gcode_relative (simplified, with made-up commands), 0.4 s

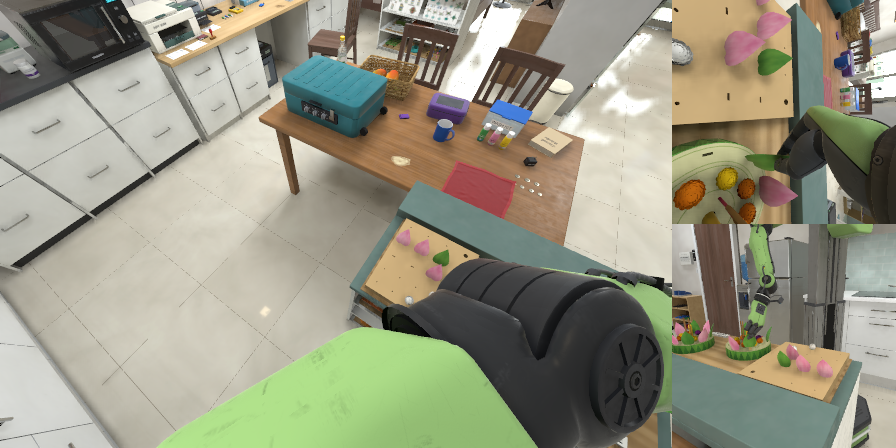R 84 -605 124, -44 -37 -82, 87 -41 -29, 0, tips 15 37 124, 17 54 126, 6 45 63, -10 43 56. Base. Head -28 58. Camera 111 -33 897, 47 -25 -85, -47 -88 0

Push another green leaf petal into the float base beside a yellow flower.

G91 G1 X0.1 Y0.8 Z-10.3 A-0.1 B-0.1 C0.1 S0.0
